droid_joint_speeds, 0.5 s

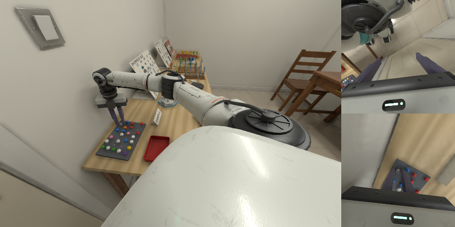R joints 80 38 -78 58 -100 91 68, 594 -343 37, 0 0 -100, -77 -64 0, 24. L joints 20 117 29 136 -35 101 -126, 195 285 290, 0 0 -100, 0 100 0, 128. Torso joints 286. Base. Head -60 39. Camera 113 -74 486, 39 -67 -63, -87 -50 0

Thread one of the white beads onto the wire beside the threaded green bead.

[-0.04, 0.00, -0.01, -0.01, -0.01, -0.04, -0.01, 0.81, 0.00, 0.00, 0.00, 0.00, 0.00, 0.00, 0.00, 0.00, 0.000, 0.000, 0.000, 0.000, 0.00, 0.00]
